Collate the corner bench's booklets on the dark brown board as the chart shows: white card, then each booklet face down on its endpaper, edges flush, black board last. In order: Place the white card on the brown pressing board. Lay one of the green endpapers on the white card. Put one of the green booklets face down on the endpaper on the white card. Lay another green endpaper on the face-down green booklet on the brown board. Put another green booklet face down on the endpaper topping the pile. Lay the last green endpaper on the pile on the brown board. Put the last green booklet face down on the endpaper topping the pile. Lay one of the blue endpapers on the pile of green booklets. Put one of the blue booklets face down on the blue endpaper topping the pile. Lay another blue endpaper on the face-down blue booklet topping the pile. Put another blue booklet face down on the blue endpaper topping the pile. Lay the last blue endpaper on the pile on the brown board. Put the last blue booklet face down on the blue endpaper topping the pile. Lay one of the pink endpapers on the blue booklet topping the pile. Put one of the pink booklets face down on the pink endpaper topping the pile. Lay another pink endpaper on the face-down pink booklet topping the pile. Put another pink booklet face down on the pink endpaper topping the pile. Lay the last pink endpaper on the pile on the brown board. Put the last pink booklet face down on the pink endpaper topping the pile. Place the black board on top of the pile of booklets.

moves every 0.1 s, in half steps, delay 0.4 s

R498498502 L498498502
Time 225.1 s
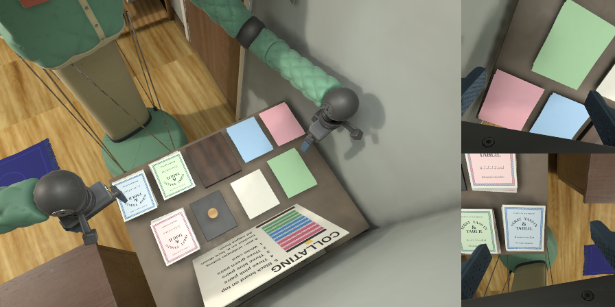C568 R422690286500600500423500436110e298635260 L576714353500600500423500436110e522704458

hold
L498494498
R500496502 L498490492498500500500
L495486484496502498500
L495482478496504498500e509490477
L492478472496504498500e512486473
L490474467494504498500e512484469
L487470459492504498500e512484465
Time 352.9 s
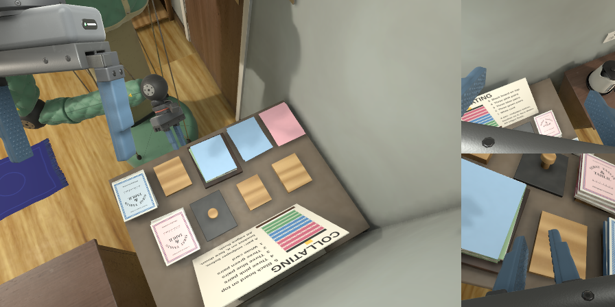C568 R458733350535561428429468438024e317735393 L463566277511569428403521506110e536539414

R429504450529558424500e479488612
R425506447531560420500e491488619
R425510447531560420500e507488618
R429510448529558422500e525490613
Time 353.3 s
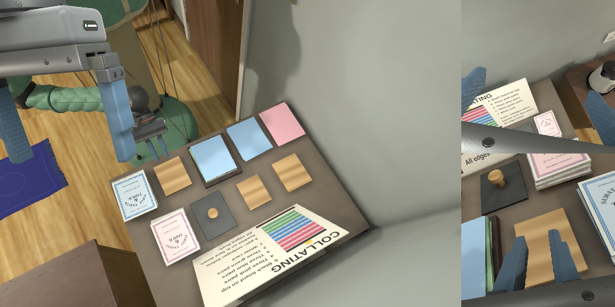C568 R443734340535558427406522473024e306733414 L463566277511569428403521506110e536539414

R435510454528554428500e538492600
R441510460524548436500e545494581
R454506467519536449500e542496560
R464504476514526461500e537500540
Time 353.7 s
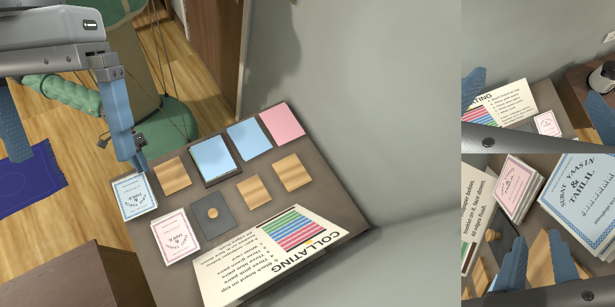C568 R430736329536556425427567514024e304730433 L463566278511569428403521506110e536539414

R479502489509516479500e525502518
Re516504503
hold
hold
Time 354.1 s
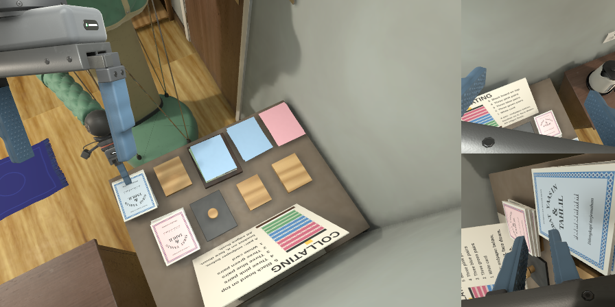C568 R418738320537553424470584545024e310728451 L463566278511569428403521506110e536539414

hold
hold
R502496502
hold
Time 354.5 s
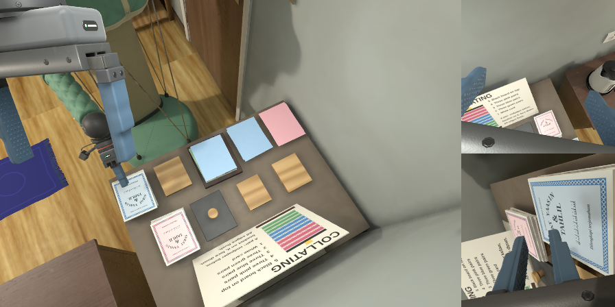C568 R417738320536553423477585548024e313728455 L463566277511569428403521506110e536539414

hold
R500498502
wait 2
R504514498498500498500
R510530493496500496500
R511538491494500496500
R510536493e514506495
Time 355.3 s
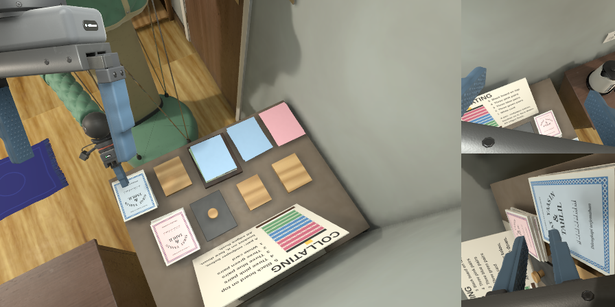C568 R417738319536553423477585548024e313728455 L463566277511569428403521506110e536539414

R506526498e508506494
R500514504e504504496
R493506516e498498508
R488500527e493490520
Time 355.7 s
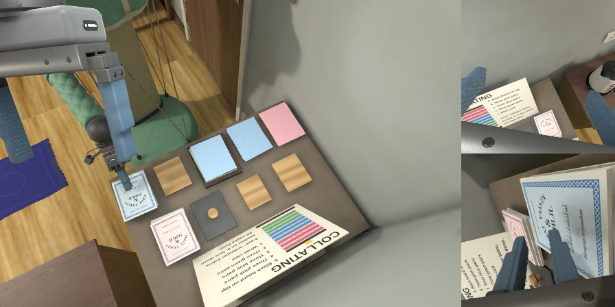C568 R419745318537550422478586546024e315728456 L463566277511569428403521506110e536539414

R486498533e493488524
R488498531e493490522
R491492521
R495482512
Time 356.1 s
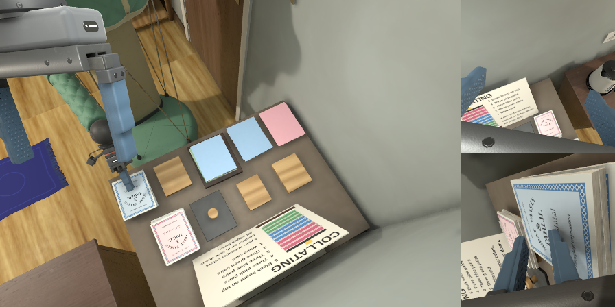C568 R418748320537550422479587545024e315727459 L463566277511569428403521506110e536539414

R489472525
R481468545
R474466560e477468550
R472468564e475464552
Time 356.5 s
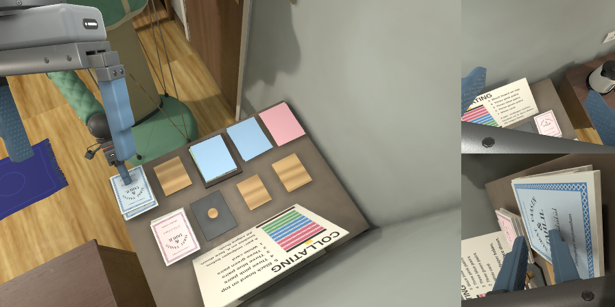C568 R416746324537550422479586545024e313725463 L463566278511569428403521506110e536539414

R483480543e486478533
hold
R500498500
R500498498
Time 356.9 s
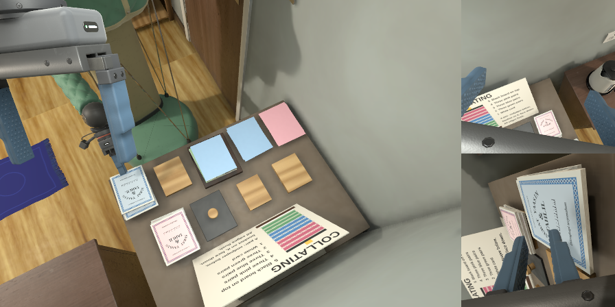C568 R411740335537550422479586546024e308718474 L463566278511569428403521506110e536539414

hold
hold
hold
R496498504
